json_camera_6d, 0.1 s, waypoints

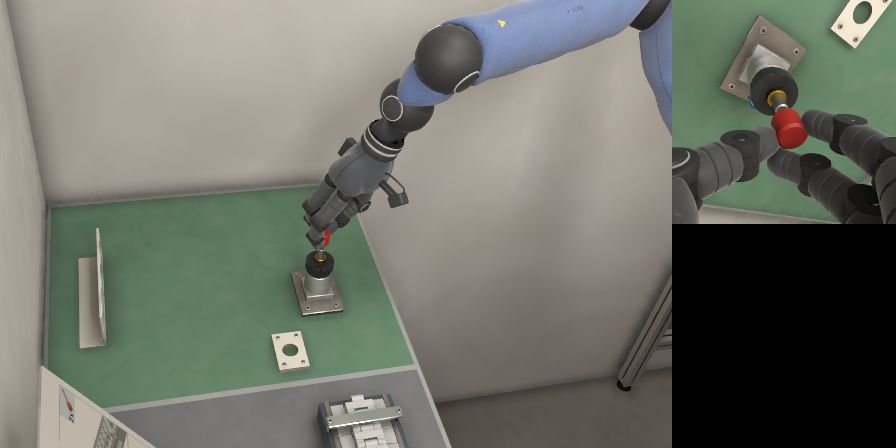R -18 5 1288, -45 66 61, -66 21 -72, 2, tips 0 -15 175, 15 22 179, -15 -1 171. Base. Camera 1007, 9 -74 -66
{"arm": {"position": [-0.018, 0.005, 1.288], "rotation": [0.601, 0.724, -0.340, -0.662, 0.213, -0.718], "gripper": 0.002, "thumb": [0.000, -0.015, 0.175], "index": [0.015, 0.022, 0.179], "middle": [-0.015, -0.001, 0.171]}, "base": [0.000, 0.000, 0.000]}

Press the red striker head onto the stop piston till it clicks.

{"arm": {"position": [-0.018, 0.011, 1.292], "rotation": [0.600, 0.710, -0.368, -0.669, 0.193, -0.718], "gripper": 0.000, "thumb": [0.000, 0.004, 0.167], "index": [0.015, -0.010, 0.165], "middle": [-0.015, -0.003, 0.169]}, "base": [0.000, 0.000, -0.001]}
